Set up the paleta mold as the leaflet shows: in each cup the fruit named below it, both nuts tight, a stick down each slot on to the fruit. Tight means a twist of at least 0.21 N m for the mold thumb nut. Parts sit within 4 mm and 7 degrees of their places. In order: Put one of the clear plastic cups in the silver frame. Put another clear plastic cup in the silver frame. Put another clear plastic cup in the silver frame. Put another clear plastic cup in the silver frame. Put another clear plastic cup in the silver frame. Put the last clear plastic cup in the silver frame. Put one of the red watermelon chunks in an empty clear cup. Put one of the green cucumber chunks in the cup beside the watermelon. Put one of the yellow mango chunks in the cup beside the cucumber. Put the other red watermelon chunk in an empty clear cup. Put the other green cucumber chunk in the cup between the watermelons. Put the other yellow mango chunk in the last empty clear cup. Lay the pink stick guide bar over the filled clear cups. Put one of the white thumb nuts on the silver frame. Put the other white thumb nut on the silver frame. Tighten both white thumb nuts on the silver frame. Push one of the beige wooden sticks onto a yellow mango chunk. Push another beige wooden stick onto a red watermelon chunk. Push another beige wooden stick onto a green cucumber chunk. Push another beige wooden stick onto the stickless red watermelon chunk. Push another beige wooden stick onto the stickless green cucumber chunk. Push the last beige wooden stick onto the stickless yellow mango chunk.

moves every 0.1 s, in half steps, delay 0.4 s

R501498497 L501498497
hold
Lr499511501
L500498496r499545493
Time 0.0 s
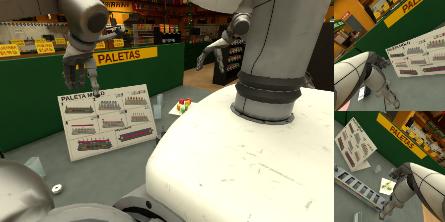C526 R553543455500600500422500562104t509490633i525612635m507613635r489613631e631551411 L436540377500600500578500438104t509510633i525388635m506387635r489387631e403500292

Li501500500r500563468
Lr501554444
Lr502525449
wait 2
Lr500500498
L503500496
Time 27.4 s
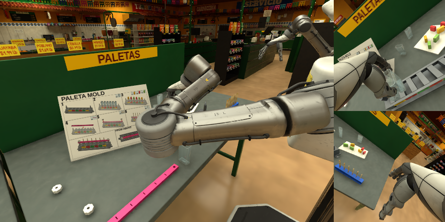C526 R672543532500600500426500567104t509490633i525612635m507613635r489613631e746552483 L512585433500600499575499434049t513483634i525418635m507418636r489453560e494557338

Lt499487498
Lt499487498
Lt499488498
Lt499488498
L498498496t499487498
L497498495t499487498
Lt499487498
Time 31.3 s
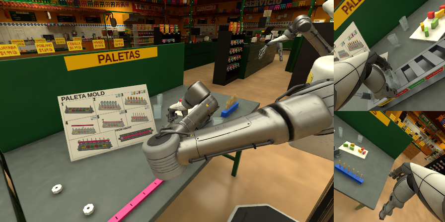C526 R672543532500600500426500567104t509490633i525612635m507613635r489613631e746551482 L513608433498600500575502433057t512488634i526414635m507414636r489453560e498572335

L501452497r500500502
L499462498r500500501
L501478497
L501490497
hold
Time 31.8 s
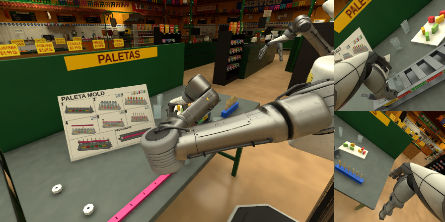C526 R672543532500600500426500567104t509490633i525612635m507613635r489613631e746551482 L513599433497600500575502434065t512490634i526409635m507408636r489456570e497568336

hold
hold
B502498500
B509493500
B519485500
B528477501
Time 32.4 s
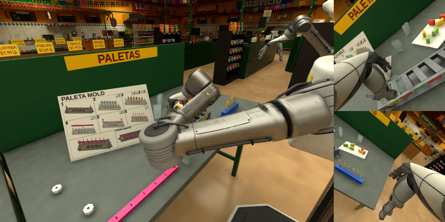C526 R672543532500600500426500567104t509490633i525612635m507613635r489613631e746551482 L513595433498600500575502433065t512489634i526409635m507408636r489456571e496566337

B536471501
B542466501
B546463501
B549461501
B550461501
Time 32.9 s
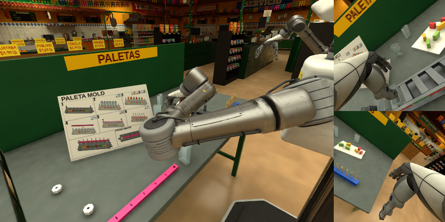C526 R669542543500600500426500567104t509490633i525612635m507613635r489613631e745551492 L511595445498600500575502434065t512489634i526409635m507408636r489456571e495566346

B548462502
B543465501
B537470501
B530476501
B521483500
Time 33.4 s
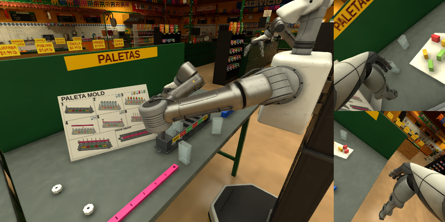C526 R664543577500600500426500567104t509490633i525612635m507613635r489613631e739551524 L505595478498600500575502434065t512489634i526409635m507408636r489456571e489566378

B512491500
hold
hold
hold
hold
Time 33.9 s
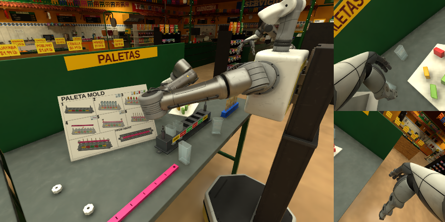C526 R660543599500600499426500567104t509490633i525612635m507613635r489613631e735551548 L502595499498600500575502434065t512489634i526409635m507408636r489456571e486565400

hold
hold
hold
hold
L496500506500508500500t499503500i500497500m500497500
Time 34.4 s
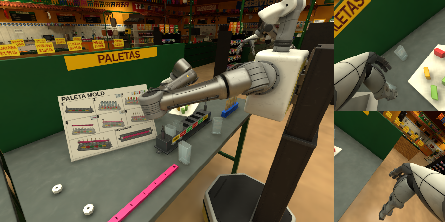C526 R660543598500600500426500567104t509490633i525612635m507613635r489613631e735551550 L502595498498600500575502434065t512489634i526409635m507408636r489456571e486566402

L491500522500520500500t499505500i500496500m500496500
L485500537500532500500i500496500
L480500548499544498500
L474502560501554497500
L472502568502560499500
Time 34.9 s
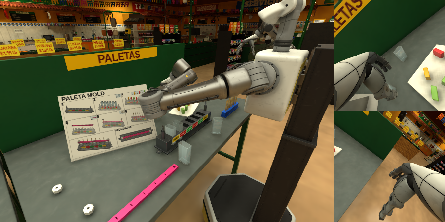C526 R660543598500600500426500567104t509490633i525612635m507613635r489613631e735551550 L501595500498600500572502431067t512491634i526407635m507407636r489456571e486565402

L470502569502562499500
L471502571502562499500
R501498497 L469502572504562498500
L470504569503562496500
L473508561502554499500
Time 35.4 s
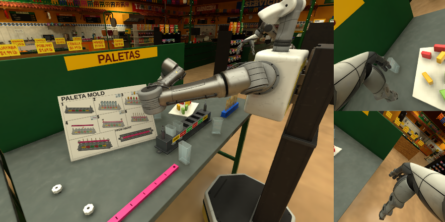C526 R660543598500600500426500567104t509490633i525612635m507613635r489613631e735551550 L495596516498600499532499405073t511494634i526404635m507405635r489456571e485562406

L478510549502544499500
L487512531504530498500
L495512516504518500500
L498508505
hold
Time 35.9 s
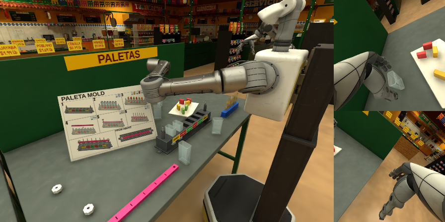C526 R660543599500600500426500567104t509490633i525612635m507613635r489613631e735551550 L487599535500600499478499402073t511494634i526404635m507405635r489456571e486556422

hold
hold
L501510497498500501500t501496500i500503500m500503500
L501522497t501494500i500505500m500505500
L501528497m500505500
L501528497t501495500i500505500m500505500
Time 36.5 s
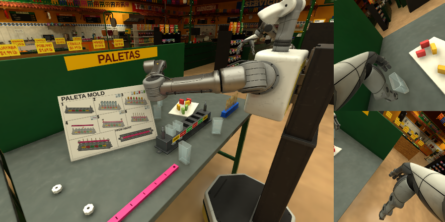C526 R660543598500600500426500567104t509490633i525612635m507613635r489613631e735552550 L486601539500600501467501406073t511494634i526404635m507405635r489456571e487557429

L501524497t501495500i500505500m500505500
L501518497i500505500m500505500
L500510496t501496500i500505500m500505500
Lt501496500i500505500m500505500
Li500505500m500505500
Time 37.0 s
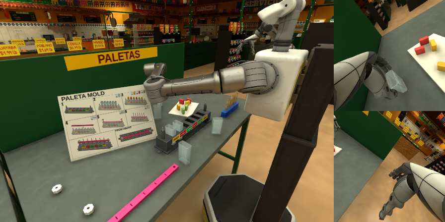C526 R660543599500600500426500567104t509490633i525612635m507613635r489613631e735552550 L486607539500600500467500406062t512488634i526409635m507410636r489456571e488560430

Lt500501500i500505500m500501500
Lt500497500i500501500m500502499
Lt501491500i500502500m500503499r500500498
Lt501486498i499503499m500505498r500500497
L501496497t501488499i499504499m500505499r500500497
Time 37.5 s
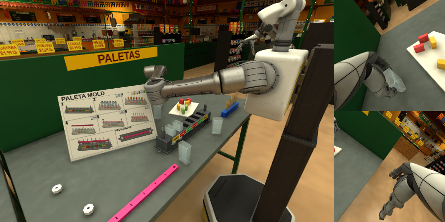C526 R660543599500600500426500567104t509490633i525612635m507613635r489613631e735552550 L486610539500600500467500406051t513484634i526417636m507417636r489456571e488562429

L504484498500498500500t501488498i499507499m500507498r500500497
L508470498500494500500t501489498r500500497
L528460497500484500500t501488498r500500497
L546458497500472500500t501488498r500499497
L561456496500460500500t501487499r500499497
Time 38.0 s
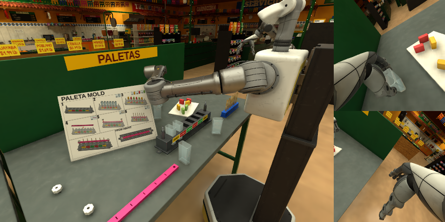C526 R660543599500600500426500567104t509490633i525612635m507613635r489613631e735552550 L486610539500600500467499406049t513482634i525417635m507417635r489456568e488562429

L572456497500454500500t501488499m499507499r500499497
L577458497500452500500t501488499r500499497
L578460499500452500500t501487498i500506499
L575462498502452499500t501487498m500506499r500499499
L572462497502452499500t501487498r500499499e514490549
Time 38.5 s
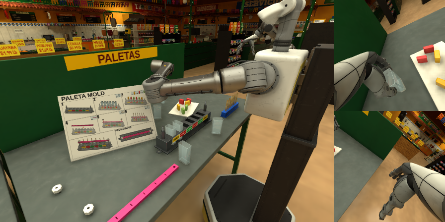C526 R660543598500600500426500567104t509490633i525612635m507613635r489613631e735552550 L495600539500600499487499401049t513483634i525418635m507418635r489456564e487558427

L566470498500458500500t500487499
L557480498498464501500t500488498
L541494497498474501500t500488498
L523504497498484501500t500487498
L510504497t500487498
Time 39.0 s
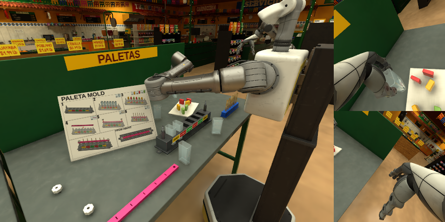C526 R660543599500600500426500567104t509490633i525612635m507613635r489613631e735551550 L516589539500600500533500406049t513483634i526418635m507418635r489454561e489558434

Lt500487499
L501500497t500487499
Lt500487498
Lt500487498
Lt500487498
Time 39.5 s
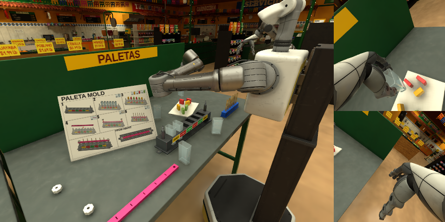C526 R660543599500600500426500567104t509490633i525612635m507613635r489613631e735551550 L525587539499600500552500415049t513483634i526418635m507418635r489454560e492558442

Lt500488498 B498502500
Lt500488498 B491507500
L499496494502500499500t500487498 B481514500
Lt500487498 B471522500
Lt500487499 B463528500
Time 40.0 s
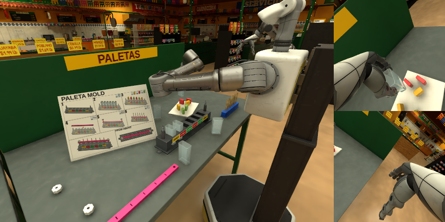C526 R660543599500600500426500567104t509490633i525612635m507613635r489613631e735551550 L525588539499600499552500414049t513483634i526418635m507418635r489454560e492558443

L501496493t500487499 B457533499
Lt500487498 B453536499
Lt500487498 B451538500
Lt500487498 B451538500
Lt500487498 B453536500
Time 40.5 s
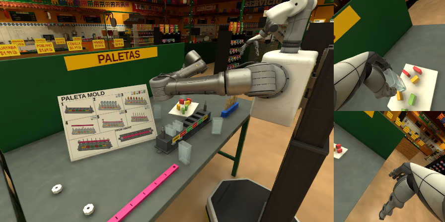C526 R663543584500600500426500567104t509490633i525612635m507613635r489613631e738552535 L528588524500600500552500414049t513483634i526418635m507418635r489454560e495558427

Lt500487498 B457533500
Lt500487498 B463529500
Lt500487498 B471523499
Lt500487498 B481515499
Lt500487498 B491507500
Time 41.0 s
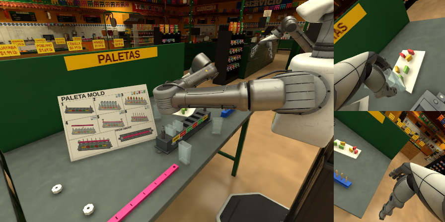C526 R669543551500600500426500567104t509490633i525612635m507613635r489613631e744551502 L534588491500600500552500414049t513483634i526418635m507418635r489454560e501558395

Lt500487498
Lt500487498
Lt500487498
Lt500487498
Lt500487498
